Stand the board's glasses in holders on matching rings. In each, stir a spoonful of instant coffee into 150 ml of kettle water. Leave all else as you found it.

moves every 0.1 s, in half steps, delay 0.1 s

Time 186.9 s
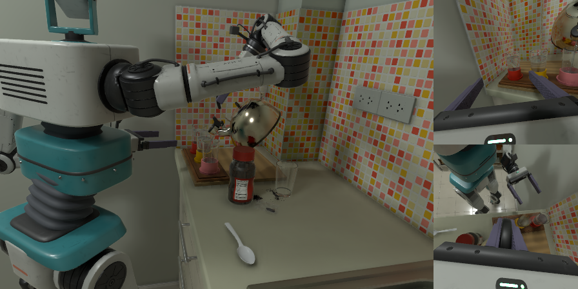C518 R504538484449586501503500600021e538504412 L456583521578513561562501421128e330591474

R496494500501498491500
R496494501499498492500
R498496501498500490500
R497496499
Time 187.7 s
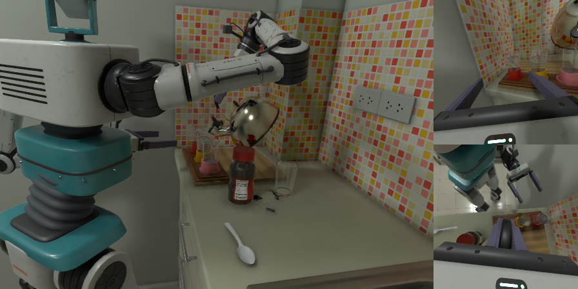C518 R502538484454589501503500600021e538503413 L456583520578513561562501421128e330591474

R497494499499500492500
R498496501499500492500
R498496501500500489500
R496496500500500489500
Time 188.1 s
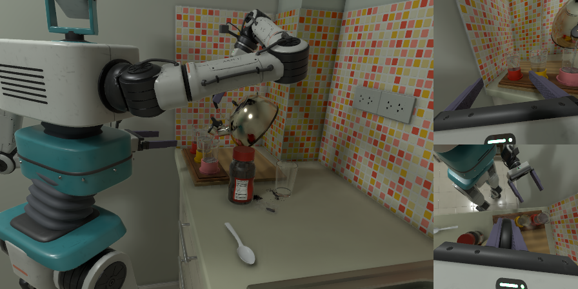C518 R501538484457590501503500600021e537502413 L456583520578513561562501421128e330591474

hold
R497494499499500492500
R497494499
R497494499501500491500
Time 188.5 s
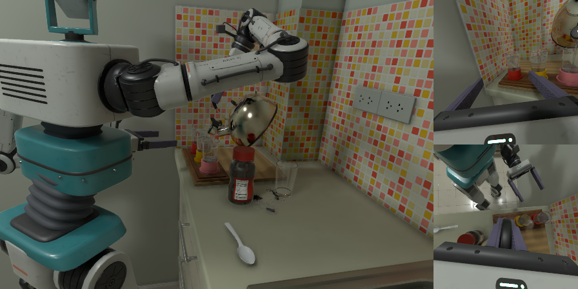C518 R500538484460592501503500600021e537501413 L456583520578513561562501421128e330591474

R500496500
hold
hold
hold
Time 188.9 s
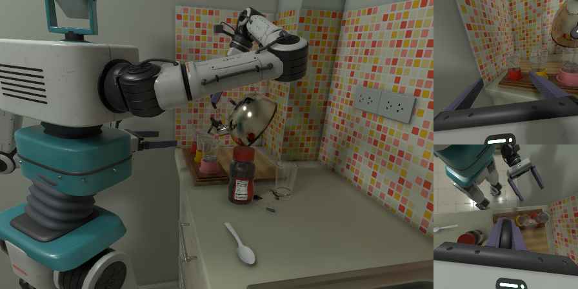C518 R500539484461592501503500600021e537501413 L456583520578513561562501421128e330591474

hold
Re498492501
R503496501
hold
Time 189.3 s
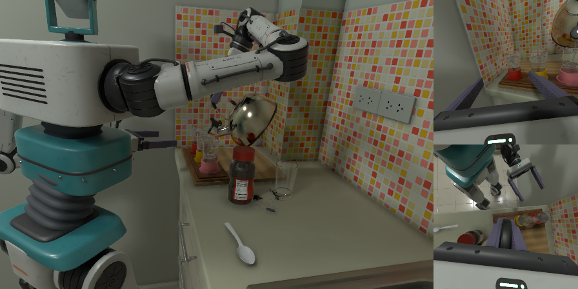C518 R500539484461592501503500600021e537501413 L456583520578513561562501421128e330591474

hold
hold
hold
hold
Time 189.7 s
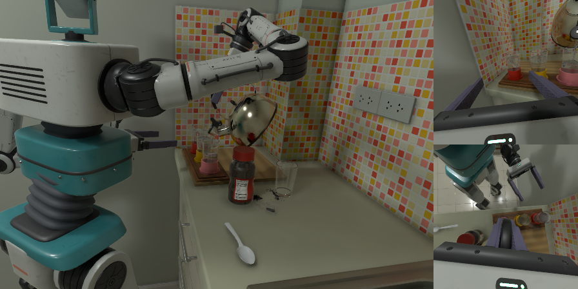C518 R500539485461592501503500600021e537501413 L456583520578513561562501421128e330591474

hold
hold
hold
hold
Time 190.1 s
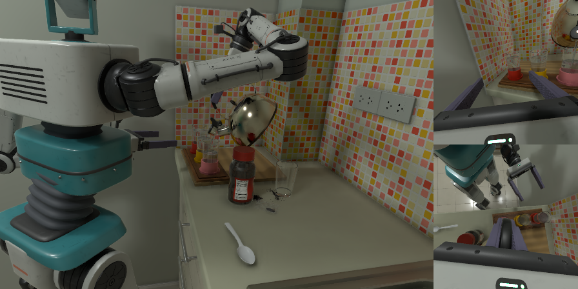C518 R500539485461592501503500600021e537501413 L456583520578513561562501421128e330591474

hold
hold
hold
hold
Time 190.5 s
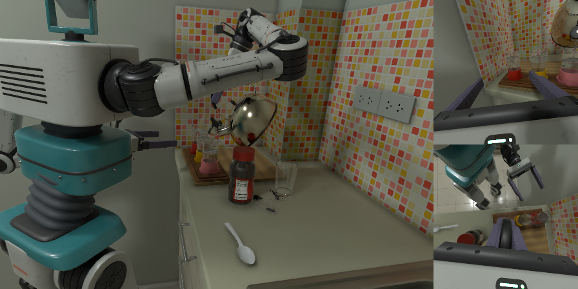C518 R500539485461592501503500600021e537501413 L456583520578513561562501421128e330591474

hold
hold
hold
hold
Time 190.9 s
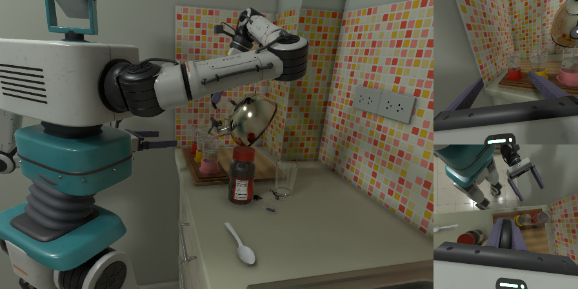C518 R500539485461592501503500600021e537501413 L456583520578513561562501421128e330591474

hold
hold
hold
hold
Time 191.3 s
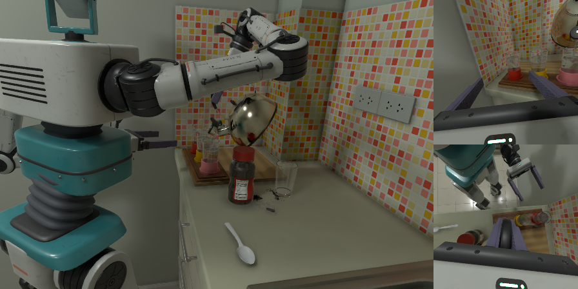C518 R500539485461592501503500600021e537501413 L456583520578513561562501421128e330591474

hold
hold
hold
R502494499
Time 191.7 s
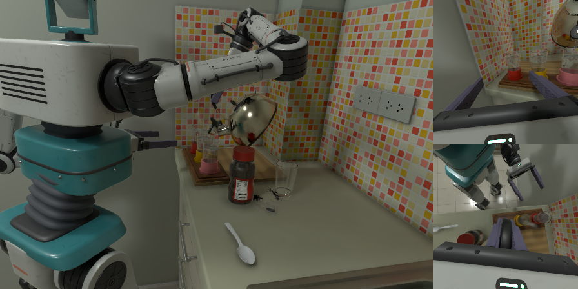C518 R500539485461592501503500600021e537501413 L456583520578513561562501421128e330591474

R504494499499500498500
R508494499499500503500
R515494499500500506500
R516494498501500508500
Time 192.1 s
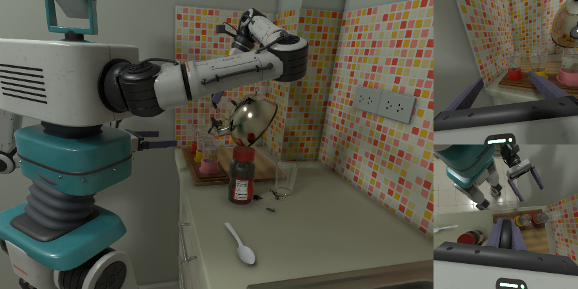C518 R501538485459591501503500600021e537501413 L456583520578513561562500421128e330591474

R516494498501500508500
R516496498501500508500
R517496500501500508500
R516496498499500509500
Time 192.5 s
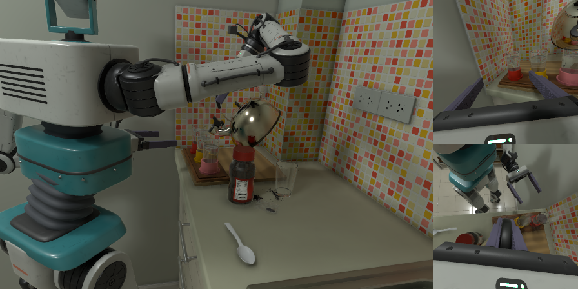C518 R504538484449586502503500600021e538504412 L456583520578513561562500421128e330591474

R515496499499500509500
R515498499501500508500
R513496500500500506500
R508496499
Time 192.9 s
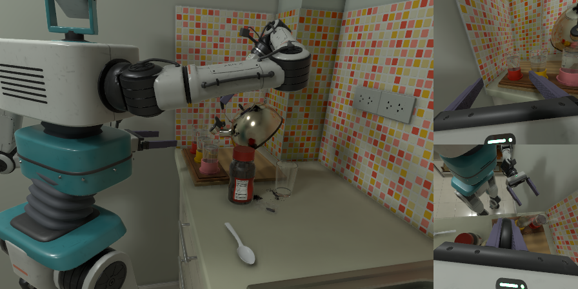C518 R507538484440580502503500600021e539507412 L456583520578513561562501421128e330591474

R502496499499500498500
hold
R500496500
hold
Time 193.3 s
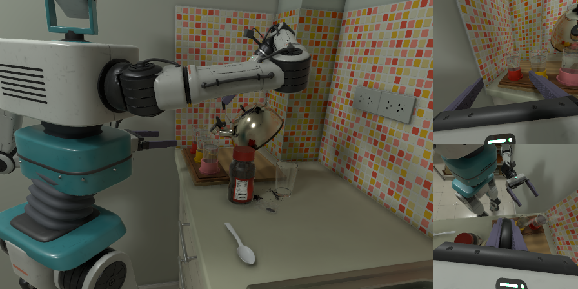C518 R508538484438579501503500600021e539507412 L456583520578513561562501421128e330591474

hold
hold
hold
R504494500500500500500
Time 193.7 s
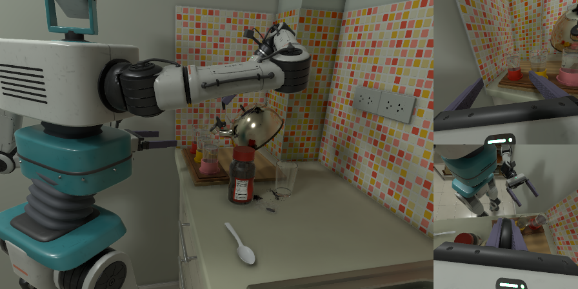C518 R508539484438579501503500600021e539507412 L456583520578513561562501421128e330591474

R509494501502500506500
R515494507503504509500
R521494516505508513500e500508500
R524498523508512516500e501512497
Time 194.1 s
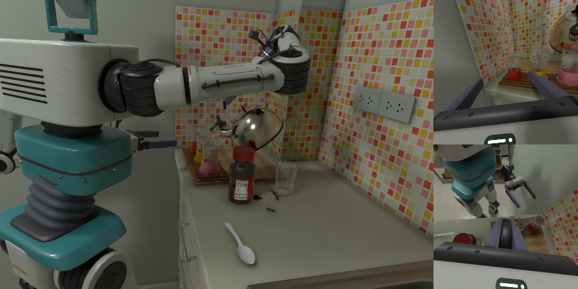C518 R509538485434575502503499600021e539509412 L456583520578513561562500421128e330591474

R526502531510516520500e501514497
R528508534510520520500e502520495
R527514539510522520500e502526499
R525518540510522520500e501528497 Le501504504
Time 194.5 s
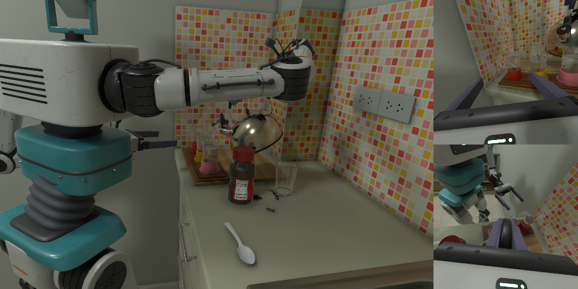C518 R515539492423561517517494598021e539513412 L456583520578513561562501421128e330591474

R525522540510522520500e502528499
R528524536508524521500e503524497
R528530536505524519500e499530498
R529528538505524519500e500530504
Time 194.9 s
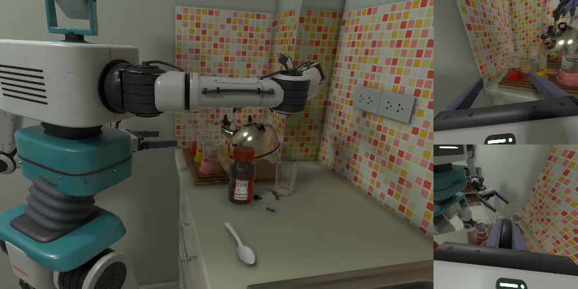C518 R521545501418544535535491593021e540520412 L456583520578513561562500421128e330591475

R527528537504524522500e499534509
R525528533503522520500e497534510
R524528530502520516500e496528512 Le503504501
R519528523500514513500e496524512
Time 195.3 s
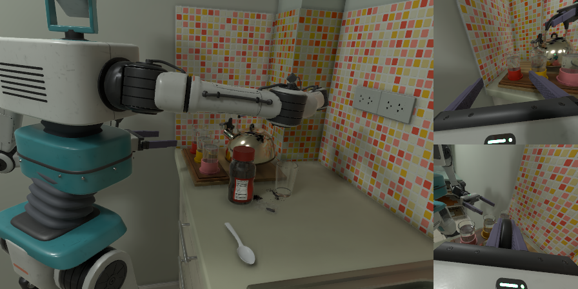C518 R527552509419528551552495585021e539528413 L456583520578513561562500421128e330590474

R512526515502510510500e498522511
R505522507e498510507
R500518500498502501500e500508504
R500508500e500506504
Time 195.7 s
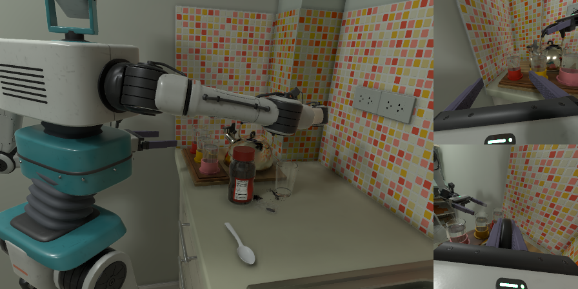C518 R531559513421521558559499581021e538533415 L456583520578513561562501421128e330591474

R497506499501500504533e500502504
hold
hold
hold
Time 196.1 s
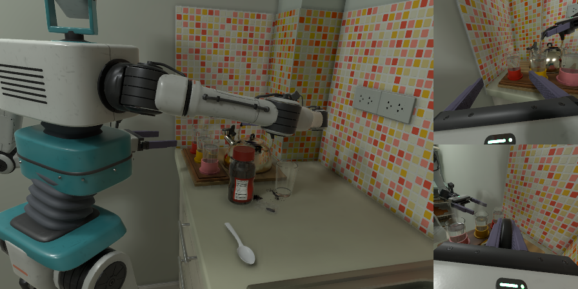C518 R531561513421520558559500580021e538533416 L456583520578513561562501421128e330591474

hold
hold
hold
hold
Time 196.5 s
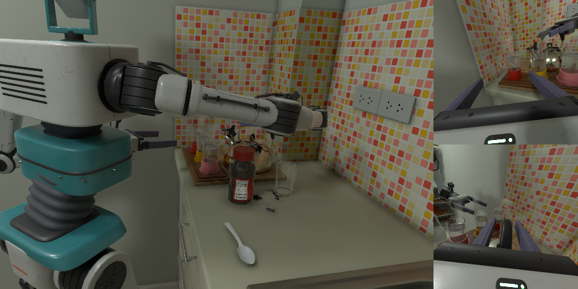C518 R530561513421520558559500580054e538533416 L456583520578513561562501421128e330591474

R500492500
R500482500497500499503
R495478504493500494500
R490480508491500486500
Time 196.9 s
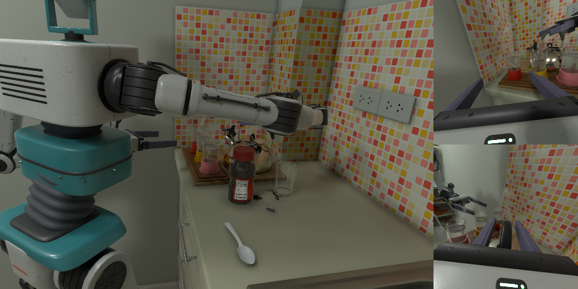C518 R530559513421521558559500580054e538532415 L456583520578513561562501421128e330591474

R483490513483500477500
R478502517475500467500
R473516519470500460500
R472526521467500457500
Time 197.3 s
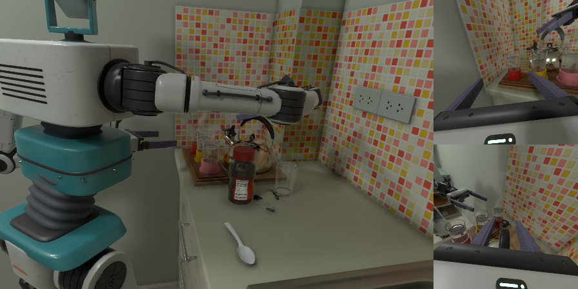C518 R527557516427542554559500580057e539524414 L456583520578512561562501421128e330591474

R472530521466500455500
R474530521466500455500
R480524516470500460500e482448549
R485518512477500466500
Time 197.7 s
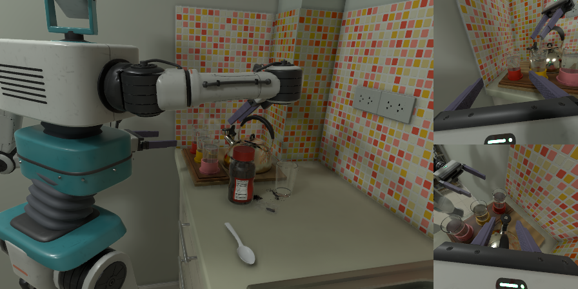C518 R521563520447576539559501580057e538514421 L456583520578512562562501421128e330591474

R488512509483500477500
R493508505488500485500
R499504503
hold
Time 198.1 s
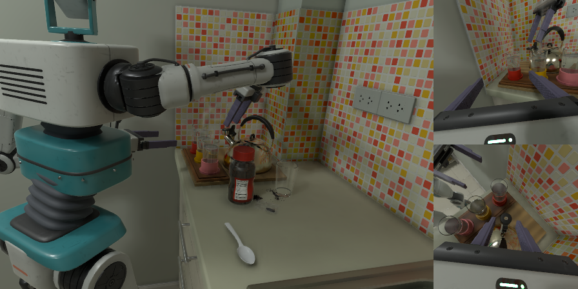C518 R518566522463589527559500580057e534507430 L456583520578513561562500421128e330591475

R500500500
hold
hold
hold
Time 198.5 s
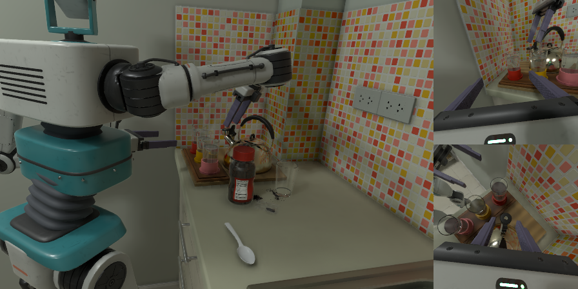C518 R518567523464589526559500580057e534507430 L456583520578513561562500421128e330591475

R496506501
R493514505
R490524508
R488532509
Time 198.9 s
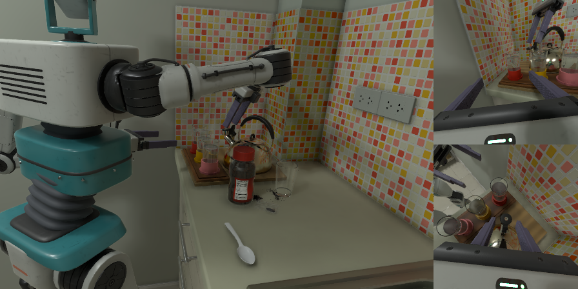C518 R517568523464589527559500580057e534507430 L456583520578512561562501421128e330591475

R486534509
R486530509
R489522506
R495512504
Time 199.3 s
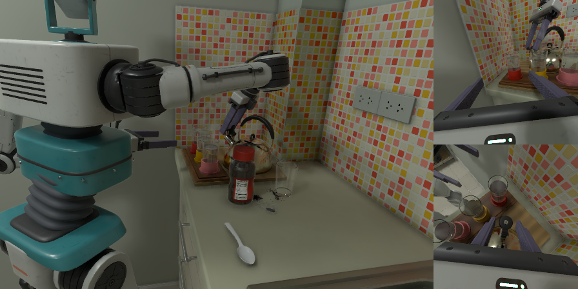C518 R514575525464589526559500580057e533510432 L456583520578513561562501421128e330591475

hold
R500502500
R500500500500500500460
R500500500500500500460
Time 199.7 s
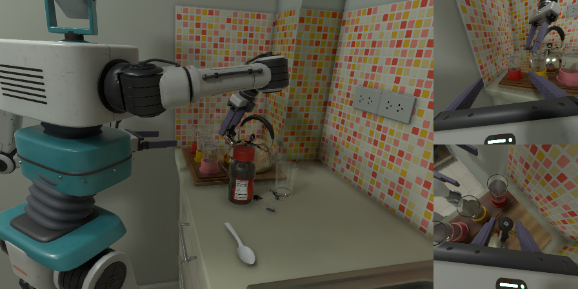C518 R514577526464589527559500580057e533511433 L456583520578513561562501421128e330591475

R500500500500500500460
R500500500500500500460
R500500500500500500490
R500500500500500500490
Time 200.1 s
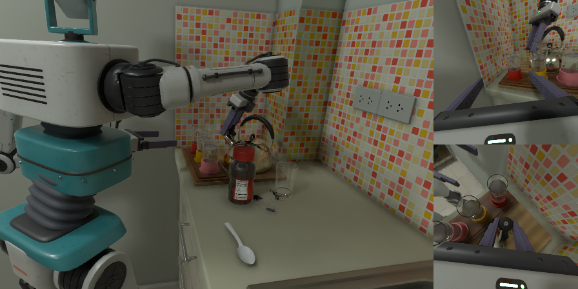C518 R514577526464589527559500580037e533511433 L456583520578513561562500421128e330591475

R500500500500500500490
hold
hold
hold
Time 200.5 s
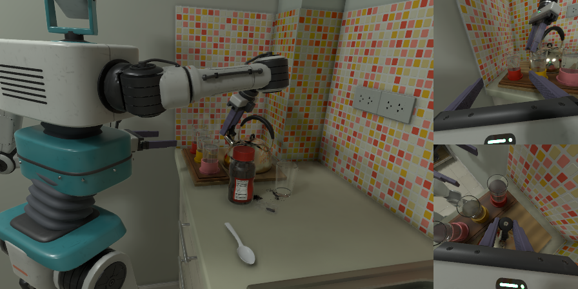C518 R514577526464589527559500580037e533511433 L456583520578513561562500421128e330591475

hold
R500502500495500493500
R500506500491500486500
R500508500484500480500
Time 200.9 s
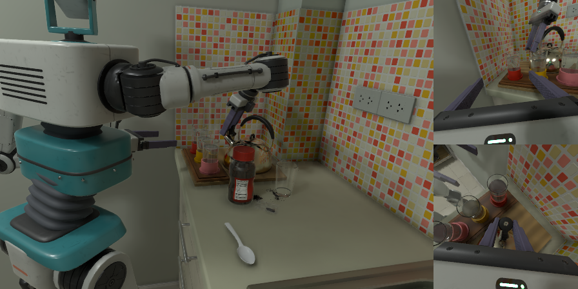C518 R514577525465590525559500580037e533510434 L456583520578513561562501421128e330591475

R500510500480500475500
R500510500479500474500
R499510498479500474500
R501510497479500474500
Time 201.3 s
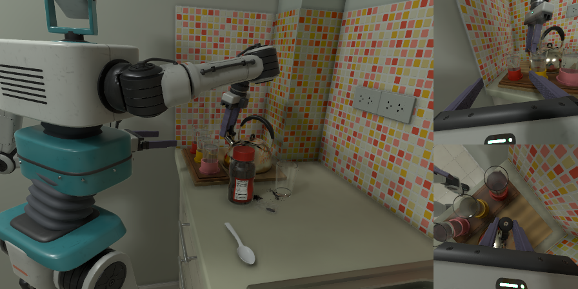C518 R514579525483598512560500580037e527505442 L456583520578512562562501421128e330591475

R501510497479500472500e455480551
R503510497479500472500e451484552
R503508497479500474500
R503508497479500474500
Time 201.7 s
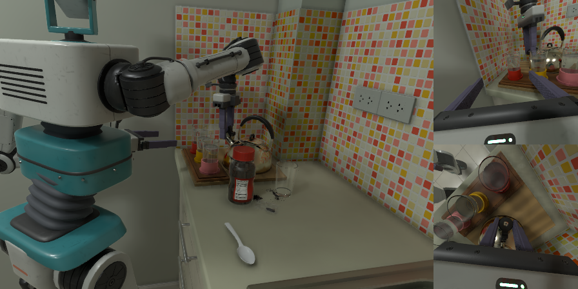C518 R515581525505600496560500580037e518501454 L456583520578513562562500422128e330591474

R503508497479500474500
R503506497483500478500
R501504497488498485517
R502502499493498492500
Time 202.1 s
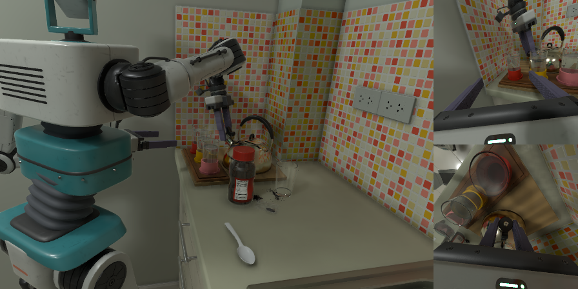C518 R516583524524595482560500580037e507503463 L456583520578513562562500422128e330591474

hold
R500502500499500498500
hold
R500498500
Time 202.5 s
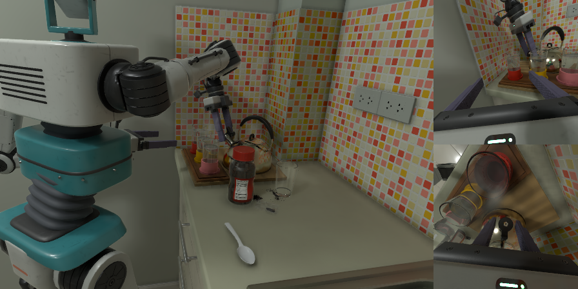C518 R516583524528594479560500580054e505504465 L456583520578513561562500421128e330591474

hold
hold
hold
R496490501
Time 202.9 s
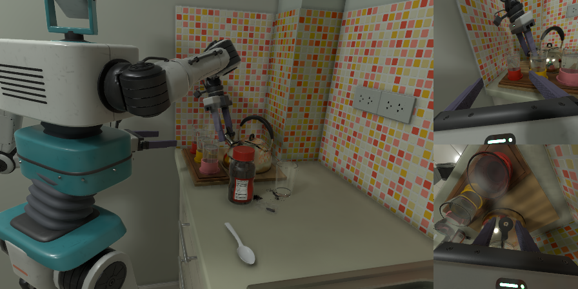C518 R516583524528594479560500580054e505503465 L456583520578513561562500421128e330591474

R495476504501500502503
R495456504501500504500
R500440500504500505500
R511424494508500510500
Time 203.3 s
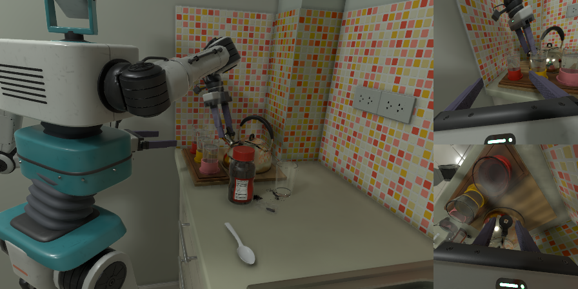C518 R515579525527594480560500580054e504501465 L456583520578513561562500421128e330591475

R520418484510500515500
R531424474515500522500
R543434467521500526500
R554448461525500531500
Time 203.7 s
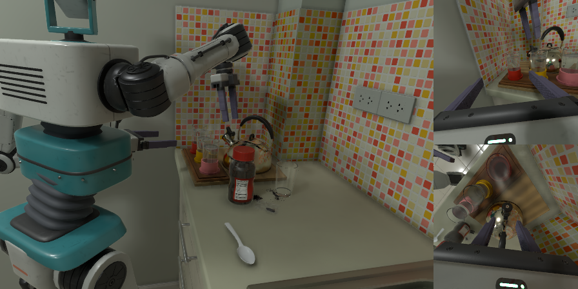C518 R519561521516598488559500580057e513492454 L456583520578512561562500421128e330591475

R557462458524500536500
R555474458523500534500
R547482465521500528500e543518426
R533486475514500520500e523510453
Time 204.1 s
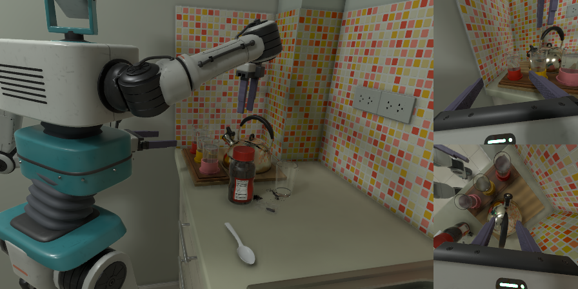C518 R531551512491599507559500581057e528493434 L456583520578513561562500421128e330591475

R520488486509500512500
R509494495504500505500
hold
hold
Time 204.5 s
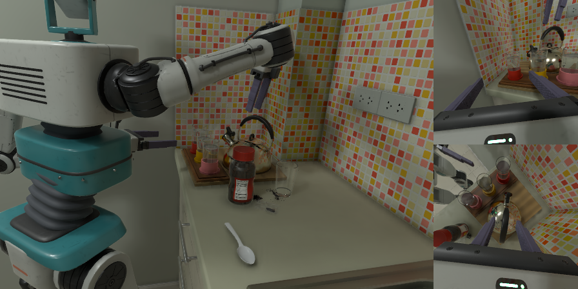C518 R537549509480597515559500581057e532495426 L456583520578513561562501421128e330591475

hold
hold
R500508500
R500518500
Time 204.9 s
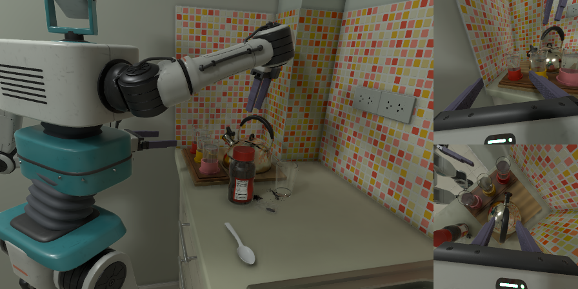C518 R537549509480597515559500581057e532495426 L456583520578512561562501421128e330591475

R502528499
R499536498
R500538500
R500536500
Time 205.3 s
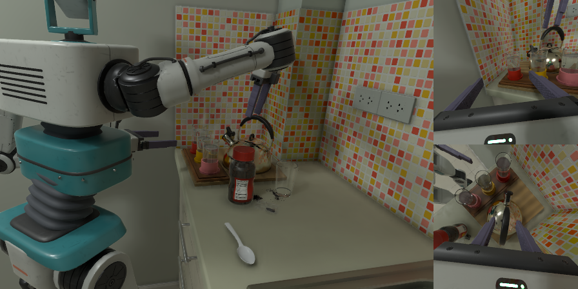C518 R536554509480597515559500581057e533497426 L456583520578513561562500421128e330591475

R500526500
R500516500
R500508500
hold
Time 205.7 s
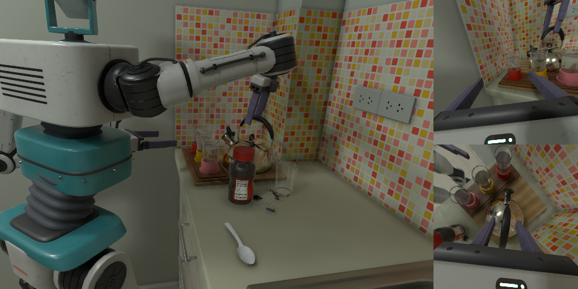C518 R537560509480597515559500581057e534499425 L456583520578513561562500421128e330591475

hold
R500498500501500502460
R500498500501500502460
R500500500500500500460
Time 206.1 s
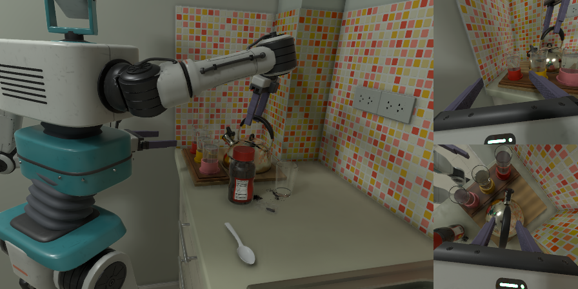C518 R537561509480597515559500581057e534500425 L456583520578513561562500421128e330591475

R500500500500500500460
R500500500500500500477
hold
hold
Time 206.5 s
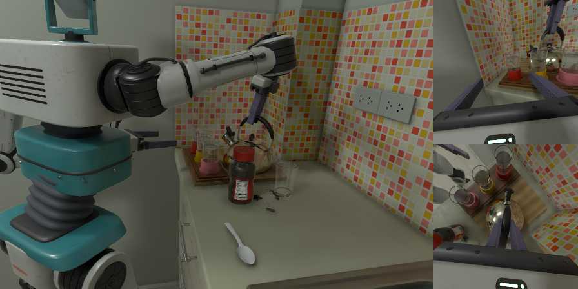C518 R537561508479597515559500580021e534500425 L456583520578513561562500421128e330591475

hold
hold
hold
R500494500
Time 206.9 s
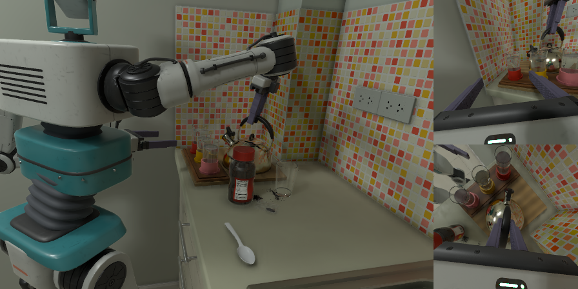C518 R537561508479597515559500580021e534500425 L456583520578513561562500421128e330591475

R500486500
R503470497500504500500
R506452493500510500500
R512438487503518501500
